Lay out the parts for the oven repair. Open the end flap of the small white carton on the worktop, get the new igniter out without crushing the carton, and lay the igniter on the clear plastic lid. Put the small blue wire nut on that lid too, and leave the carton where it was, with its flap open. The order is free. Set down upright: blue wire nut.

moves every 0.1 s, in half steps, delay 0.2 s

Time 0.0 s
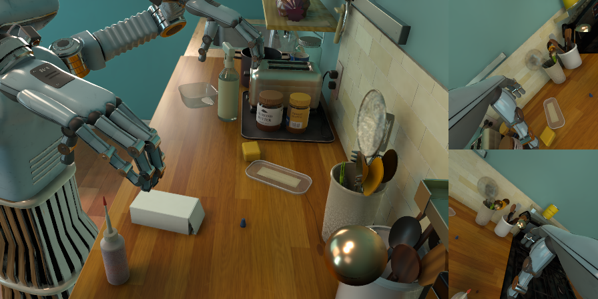C534 R461578354500600500596500473108t516523626i525655627m507655627r489656622l472656603e373580337 L503579469500600500404500527108t516477626i525345627m506345627r489344622l472344603e457573543

hold
Re487488502
Re469468506
Re464462508
R498498501e465464510
Re469466510 L498498501
Re477474509
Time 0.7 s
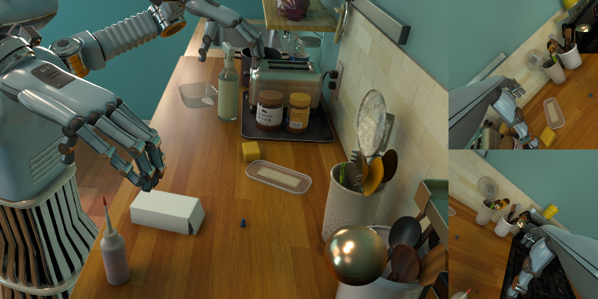C534 R461578354499600500596500473108t516523626i525655627m507655627r489656622l472656603e368575338 L503579469500600500404500527108t516477626i525345627m506345627r489344622l472344603e457573543

Re481480507
Re483484506
Re487484506
Re487486506
hold
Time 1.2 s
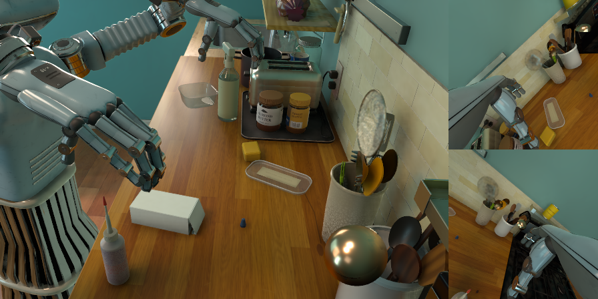C534 R461578354500600500596500473108t516523626i525655627m507655627r489656622l472656603e362568341 L503579469500600500404500527108t516477626i525345627m506345627r489344622l472344603e457573543

Re491488504
hold
Re491490504
hold
Re492488506
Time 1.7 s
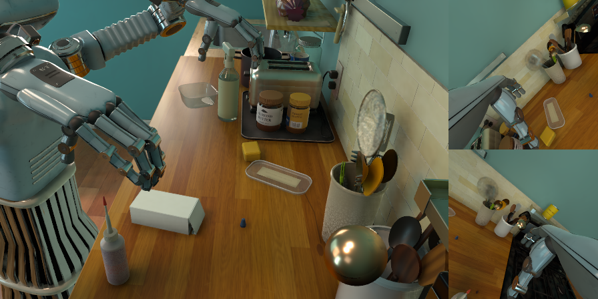C534 R461577354500600500596500473108t516523626i525655627m507655627r489656622l472656603e360565342 L503579469500600500404500527108t516477626i525345627m506345627r489344622l472344603e457573543

hold
Re494490505
hold
L500500500
hold
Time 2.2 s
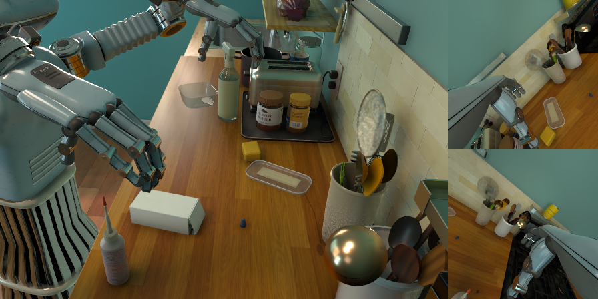C534 R461577354500600500596500473108t516523626i525655627m507655627r489656622l472656603e358562343 L503579469500600500404500527108t516477626i525345627m506345627r489344622l472344603e457573543

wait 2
Ri499500500m500494501r500499500
Ri496500500m499470500r499485504l500493505
Ri493500500m499432482r499436494l503458517
Ri493500500m500431464r501415465l508420500
Ri497500500m500454460r503434448l508418460
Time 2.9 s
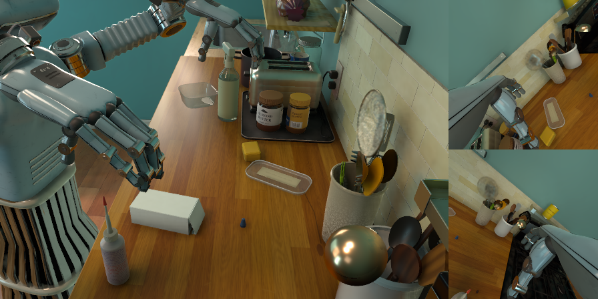C534 R461577354500600500596500473105t516523626i522655627m506633628r488645625l472650607e358562343 L503579469500600500404500527108t516477626i525345627m506345627r489344622l472344603e457573543

Ri498500500m501482477r502473463l503451447
Rm501494491r501494486l502487465
Rm501496494r500499497
Rr500499497l501500497
Rt500502500i500497500r500499495l501501495 Lt500498500i500502500m500502500r500502500l500501501
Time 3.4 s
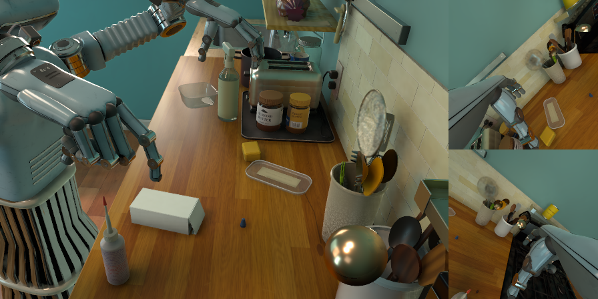C534 R461577354500600500596500473074t516523627i517655627m507571586r490564577l479560568e358562343 L503579469500600500404500527108t516477626i525345627m506345627r489344622l472344603e457573543

R502502504500498500500t500505500i500495500 L496502497500502500500t500495500i500505500m500505500r500505500l500503502
R503506507500494500500i500495500 L493506494501506497500t500495500i500505500m500505500r500505500
R510512513499488503500t500504500i500495500r500500499e501492502 L488512488500510496500t500496500i500501500m500501500r500504500l500502502
R516518519499482503500t500501500i500498501 L482520480501516493500t500494501i500504501m500503500l500501501
R522524527499476503500t500506501i500491503m500499497r500500497l501500498 L475528472502522490500t500498500i500501500m500501500
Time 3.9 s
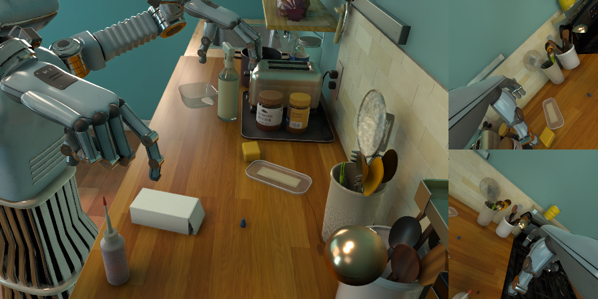C534 R462579355499600500597501476065t516528627i517650627m507569582r490563572l479560563e358562343 L502580468501600501405501530106t516472626i525350627m506349627r489349622l472347605e457574544

R528532531497470504500t500501500i500498500m500500499r500500499l501500500 L469534464502528490500t500494501i500505502m500503501r500501500
R532536536497466504500i500501499 L466536461501532488500t500501499i500500499m500501500
R533536537497464504500t500499499 L463540460503532488500i500500499
R532536540497464504500m500500501 L461540461503532488500
R533536537499466503500 L462540458501534488500
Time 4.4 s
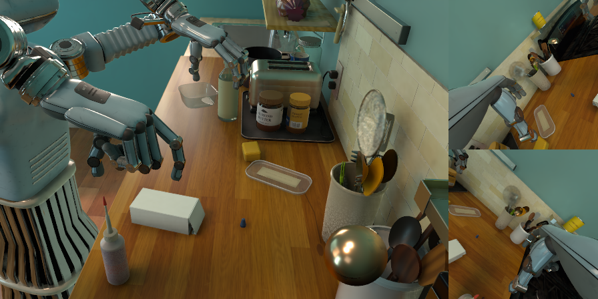C534 R468586362496600497600504500060t516530627i517645628m507569581r491563571l480560562e362560344 L496588460510599501414509550098t516467627i525353629m506352628r489351622l472348606e456579547

R533538537499466503500 L463540460501534488500
R534536539497464504500 L463540460503534488500
R532536540497464504500e552490511 L463540460503532488500
R531538538498466505500 L463540460501532488500
R531536538497466504500 L463542460501534488500
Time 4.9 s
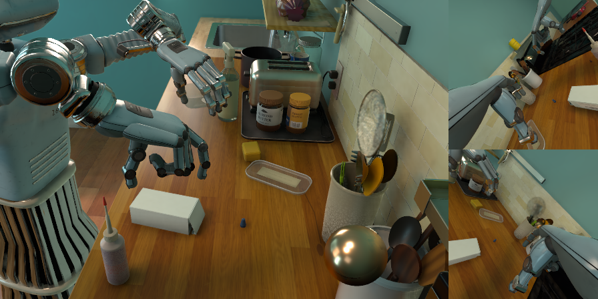C534 R478597374494600493593509537061t516531626i517647628m507569581r491563572l480560562e374558345 L485600447524597498438517577101t516470626i525352627m506352627r489351622l472348606e456587549

R531536538497464504500 L464542462503534488500
R533536537499464503500 L464540462503532488500
R533538537499464503500 L463540460501532488500
R531538538497466504500 L463540460501534488500
R532536540498466505500 L464542462503534488500
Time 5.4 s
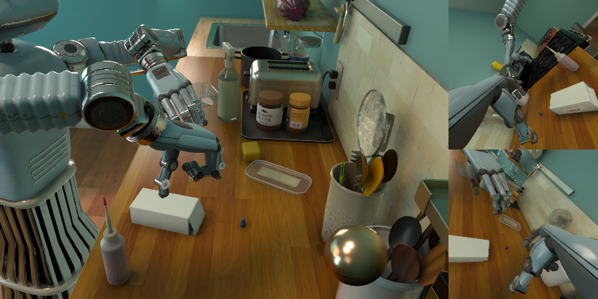C534 R487607384493599488574513565061t516531626i517647628m507569582r491563572l480560562e390559348 L475612436535593492467521592101t516470626i525352627m506352627r489351622l472348606e458596547

R532536540498464505500 L464540462503532488500
R533538537497464504500e573524536 L466542461501532488500
R531536536497466504500 L466540461501532488500
R531534536497468504500e569538542 L465538464503532488500e509514478
R527530534497472504500e562540541 L469534468501528488500
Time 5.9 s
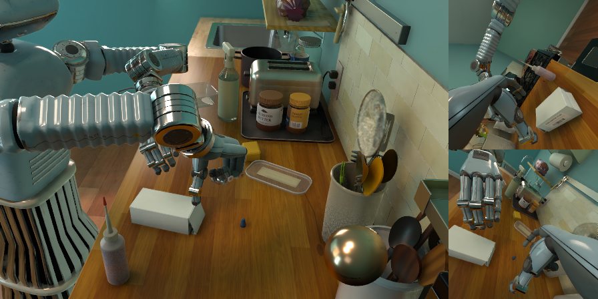C534 R497618394493598484547518586061t516531626i517647628m507569582r491563572l480560562e410566355 L466623424542589481500520598101t516470626i525352627m506352627r489351622l472348606e460605542

R522526527496476502500 L476528474500522491500
R514518520498482501500 L482518482502516495500
R510510511498488501500 L489512490501510497500
R504506505 L493506494499506498500
hold
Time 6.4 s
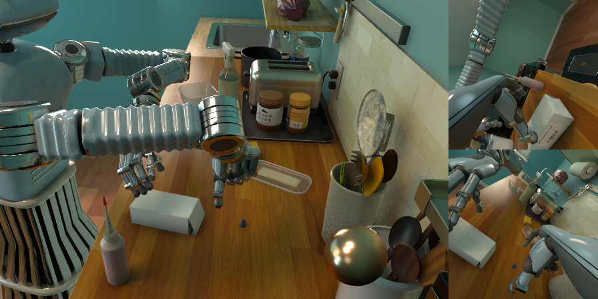C534 R503625402495598480526520594061t516531626i517647628m507569582r491563572l480560562e426574366 L459630416544586474523517596101t516470626i525352627m506352627r489351622l472348606e462609537

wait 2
R500498500
hold
L499502498
L501510497
L504522498
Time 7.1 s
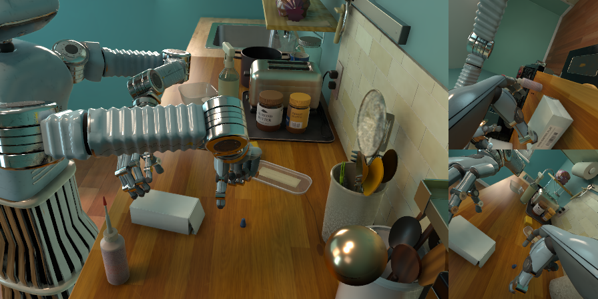C534 R503625402495598480525521595061t516531626i517647628m507569582r491563572l480560562e427575368 L459631416544585473525518595101t516470626i525352627m506352627r489351622l472348606e462609537

L508532498
L510540498
L510546498
L510544498
L508540498
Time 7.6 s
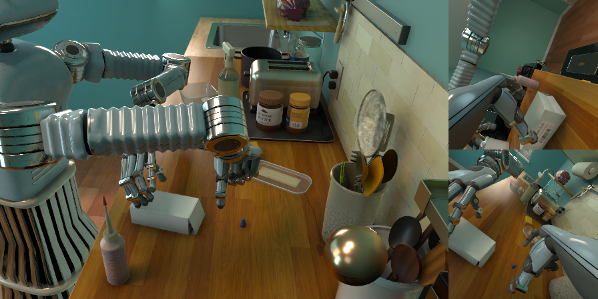C534 R503625402495598480525521595061t516531626i517647628m507569582r491563572l480560562e427575368 L461638415544585473525517595101t516470626i525352627m506352627r489351622l472348606e461614537

L508532498
L504522500
L502510499
hold
hold
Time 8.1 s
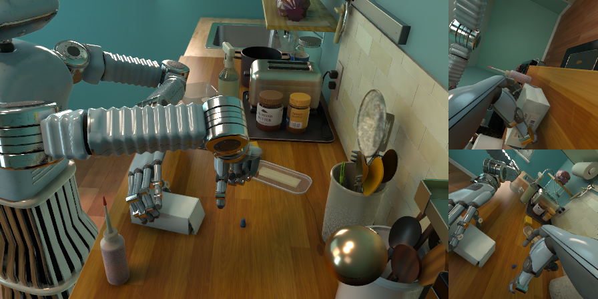C534 R503625402495598480525521595061t516531626i517647628m507569582r491563572l480560562e427575368 L463648415544585473525518595101t516470626i525352627m506352627r489351622l472348606e459619537

R496502502498500501500 Lt500500501i500503500m500502500r500503500l500501500
R494504505495500504500 Lt500498503i500505500m500505500r500505500l500505500
R488508508492502506500 Lt500495500i500505500m500505500r500505500
R484514512486504509500 Lt500494499i500505500m500505500r500505500l500504499
R480516514484504512500 Lt500496499i500506500m500505500r500505500l500504499
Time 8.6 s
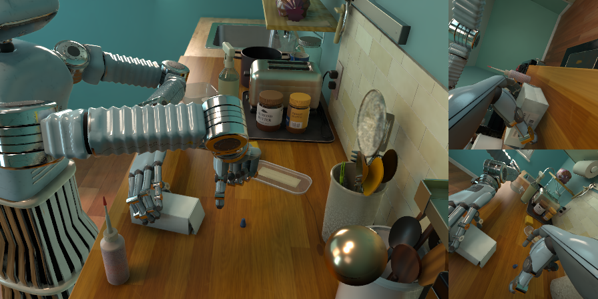C534 R503626402493597478524523594061t516531626i517647628m507569582r491563572l480560562e428575368 L463648414544585473525518595099t516470627i525355627m506354627r489354622l473351607e459620537

R478516515484502512500 Lt500499500i500506500m500505500r500505500l500504500
R476520516484502512500 Li500506500m500505500r500505500l500505500
R476518516484504512500 Lt500497498i500506500m500505500r500505500l500505500
R478518515482504513500 Lt500497500i500506500m500505500r500501500l500504500
R479518517484504512500e513486523 Lt500495500i500506500m500505500r500499500l500504500
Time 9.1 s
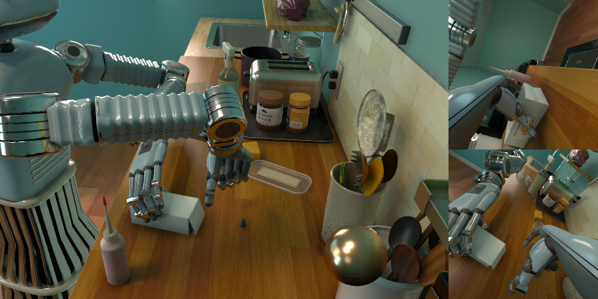C534 R497630405483592465524539589061t516531626i517647628m507569582r491563572l480560562e428571370 L463648415544585473525518595086t516465627i525364627m506362627r489361622l473359606e459620537

R481518516485504511500e508486521 Lt500499500i500501500m501500500r500501500l500507500
R482516513487502510500 Lt500498500i500502500m500501500r500501500
R486510509488502508500 Lt500497501i500503501
R491506504494502505500 Li500504501r500501500
R495502503 Lt500496501i500505501m500503501l500501500
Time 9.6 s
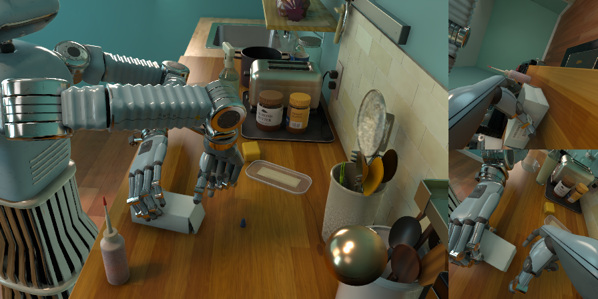C534 R491635409471583452522554581061t516531626i517647628m507569582r491563572l480560562e430568375 L463648415544585473525518595079t516461627i525367627m507365627r489363622l473368607e460620537

Lm500503500
hold
hold
R498506501
R494512501
R492518502498498501500
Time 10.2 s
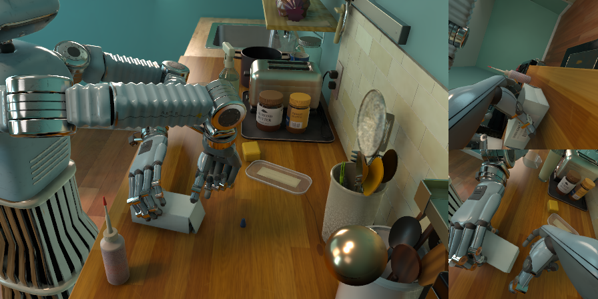C534 R490636409469581450521557579061t516531626i517647628m507569582r491563572l480560562e431568376 L463648415544585473525518595077t516460628i525368627m506366627r489364622l473370606e460620537

R490524502
R490526502
R490520498
R492510493
R495504489
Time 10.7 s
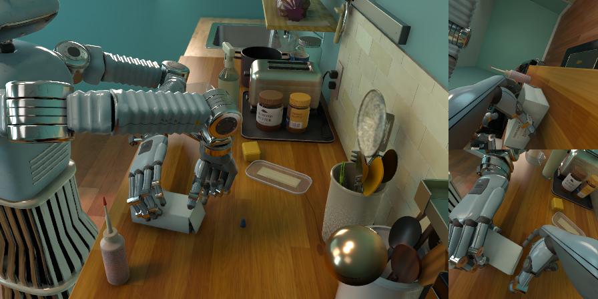C534 R488641410469580449520558579061t516531626i517647628m507569582r491563572l480560562e431570375 L463648415544585473525518595077t516460628i525368627m506366627r489364622l473370606e460620537

R497500488
R498498486
R502498486
R506498488
R509496491i499499500
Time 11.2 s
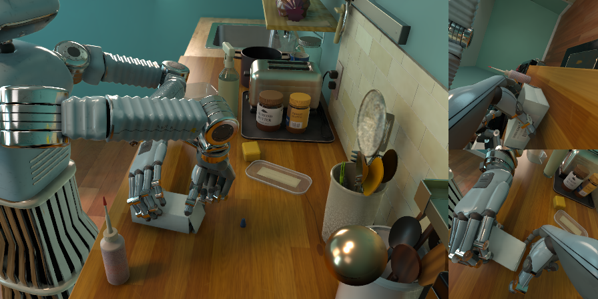C534 R486643407469580449520558579061t516531626i517647628m507569582r491563572l480560562e429571373 L463648415544585473525518595077t516460628i525368627m506366627r489364622l473370606e460620537

R512492492
R514488493
R514486493
R515482495e508494516
R514480496e505492515
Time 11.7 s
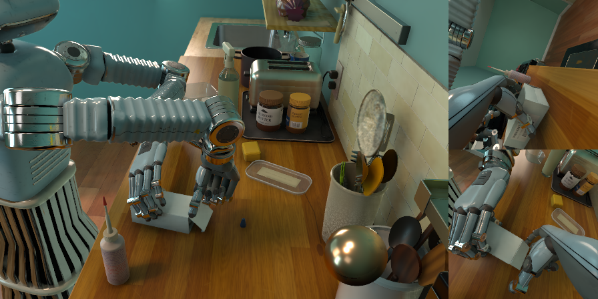C534 R489641404469581450520557579061t516531626i516648627m507569582r491563572l480560562e430572374 L463648414544585473525518595077t516460628i525368627m506366627r489364622l473370606e460620537

R510478498i500499500e503492512
R508476498
R504474498
R500476500
R497476499
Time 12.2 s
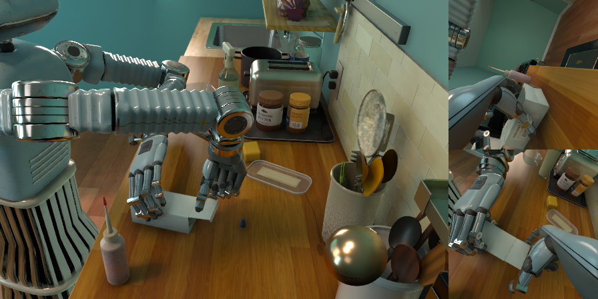C534 R492636403469580449520558579061t516531626i516647627m507569582r491563572l480560562e432570377 L463648414544585473525518595077t516460628i525369628m506366627r489364622l473370606e459619537

R494476501
R490476502
R489478505
R494484507
R502490510
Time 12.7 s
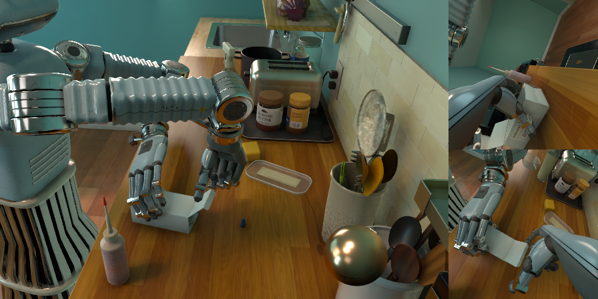C534 R492629403469580449520558579061t516531626i516647627m507569582r491563572l480560562e431567377 L463648414544585473525518595077t516460628i525369628m506366627r489364622l473370606e459620537

R512496512
R520502515
R519504513i500501500
R513502509
R506500504499500498500
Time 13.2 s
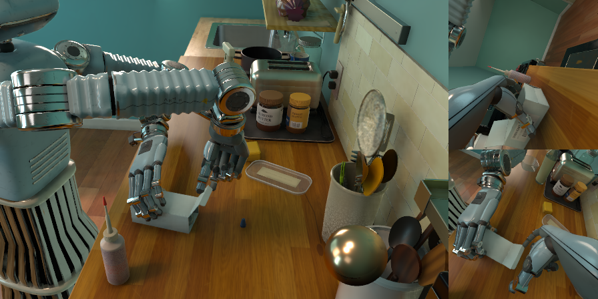C534 R493627406469580449520558579061t516531626i516647627m507569582r491563572l480560562e433567381 L463648415544585473525518595077t516460628i525369627m506366627r489364622l473370606e459620537

hold
hold
R512496497t500501502i500494500
R526494494t499507503i500488500
R543494497502500495500t500510501i500488500 L503498505501502502500
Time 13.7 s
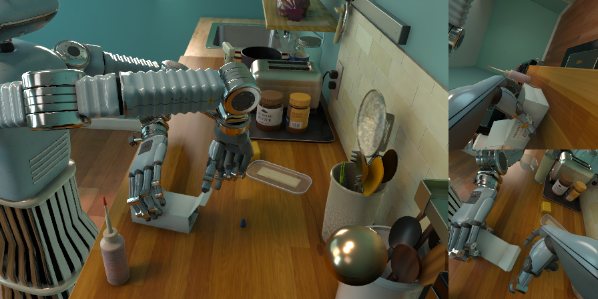C534 R495627407469580449520558579061t516531626i516648627m507569582r491563572l480560562e434568383 L463648415544585473525518595077t516460628i525369628m506366627r489364622l473370606e459620537

R552494502506502488500t500511500i500488500 L505496511
R546498513509502482500i500488500 L509492518501504502500
R539500526512504474500i500488500 L510488526502506504500
R533500531516504468500t500504498i500488500e475478448 L515486533502508504500
R527500534518504467500t500505499i500495500 L517486536502508504500
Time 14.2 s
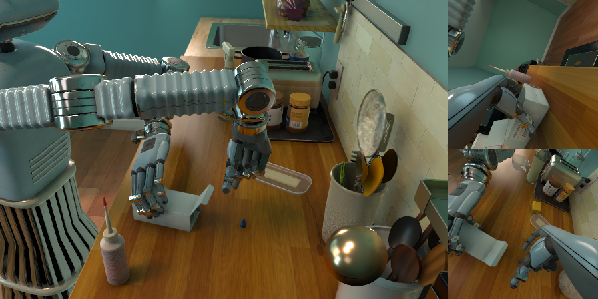C534 R507626408475585453525552581042t516540629i516629627m507569582r491563572l480560562e440574392 L464648417543586472526518595076t516460628i525369628m506366627r489364622l473370606e459616539

R526502536518506467500t500511500i500495500 L521486539503508505500
R526502536518506467500t500512500i500496500 L524488542503508505500
R524502533518504469500t499512499 L528492544503508507500
R521502530518504472500t499512499 L529494546504510509500
R514502524512502479500t499501500i500497500m500499498r500500499l500500499 L527494547503512507500
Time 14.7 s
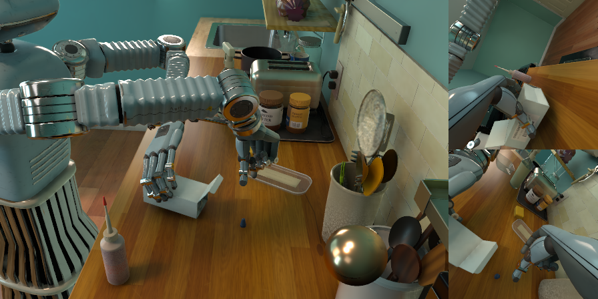C534 R517627418500594467542530586025t517551628i516617627m507569582r491563572l480560562e433571379 L469644427537588471533517593076t516460628i525369628m506366627r489364622l473370606e457601548

R508500516507500488500t499504499i500499500m500499500r500501500l501500500 L527494547503512507500
R503498507504500494500t499502500i500498500m500499499r500500499l501500500 L528496549504510509500
Rm500498496r500500497l501500498 L526496545505510511500e494502507
Rt499503500i500501500m500499500r499500500l500500501 L523494535508508512500
Rr500500501 L521490521509506514500
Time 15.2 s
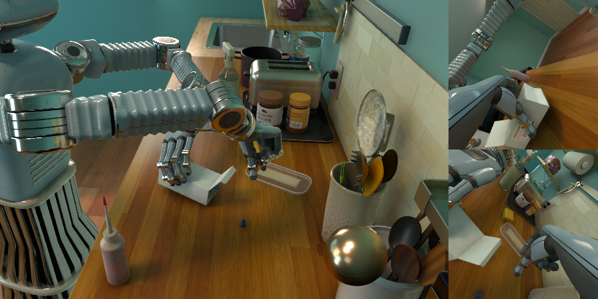C534 R521628424515596476547515587016t517560627i516614627m507570582r491563571l480560562e431573374 L477643440527591470541517590076t516460628i525369628m506366627r489364622l473370606e452605553

R498500501l501500502 L517488507510504517500
L514486498512502521500
L514486491513500523500
L514486491512500521500
L512486492511500519500
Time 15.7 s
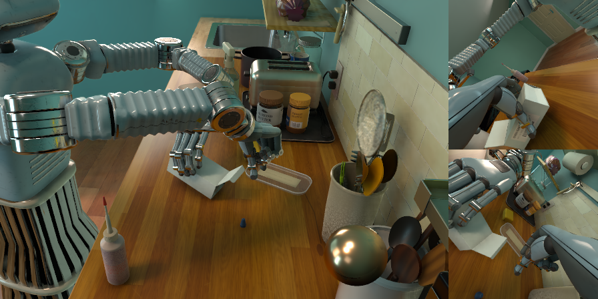C534 R521628424515596476547515587014t517562627i516615627m507570581r491563572l479560563e431573374 L482640445511596476543517589076t516460628i525369628m506366627r489364622l473370606e456604549

L508486494510498517500
L500490500509498514500
L490494507506500508500
L481498511
L474500515499500498500e484490527
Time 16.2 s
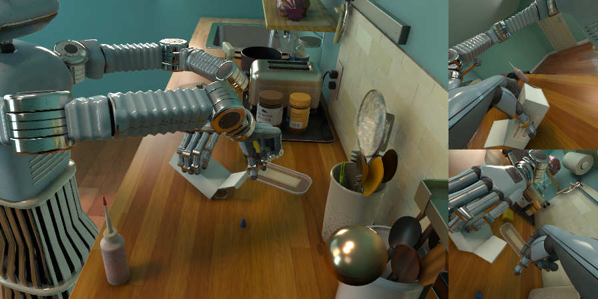C534 R521628424515596476547515587014t517562627i516615627m507570581r491563572l480560563e431573374 L484637444494599486540515590076t516460628i525369628m506366627r489364622l473370606e461602542

L469500515
L467500515498500496500
L470502516
L470502516496500497500
L467502518496500495500
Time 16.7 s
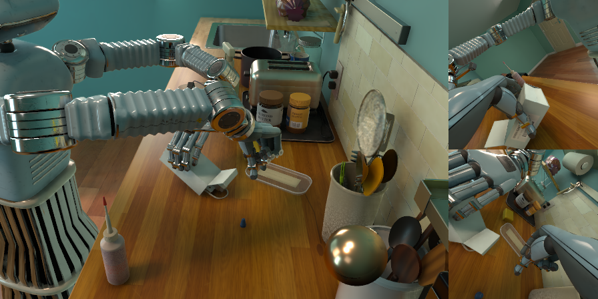C534 R521628424515596476547515587014t517562627i516615627m507570581r491563572l480560563e431573374 L477637448495599486540515591076t516460628i525369628m506366627r489364622l473370606e457600548

L465504519497500493500
L461506521494502487500
L458508522490502485500
L456510523490500485500e455482546
L456510523491500482500
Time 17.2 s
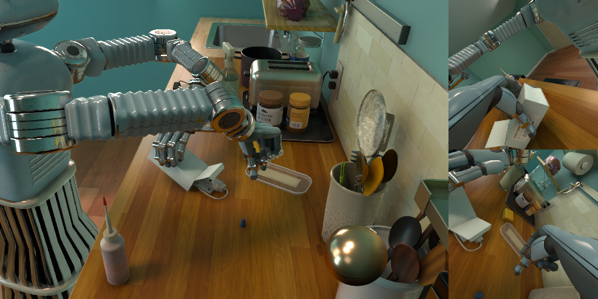C534 R521628424515596476547515587014t517562627i516615627m507570581r491563572l480560563e431573374 L469638452500599483540515590076t516460628i525369628m506366627r489364622l473370606e450599557

L458508522491502482500
L463508520491502486500
L474506515493500490500
L484504508497500493500
L491502504
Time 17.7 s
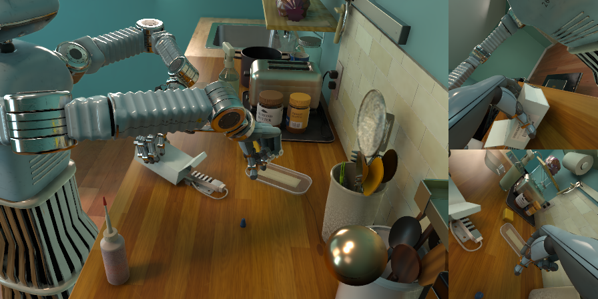C534 R521628424515596476547515587014t517562627i516615627m507570581r491563572l480560563e431573374 L457641459517595474544517588076t516460628i525369628m506366627r489364622l473370606e437594568

hold
hold
hold
R493502503502502499500 L496498500
R486504509501502497500 L487498502
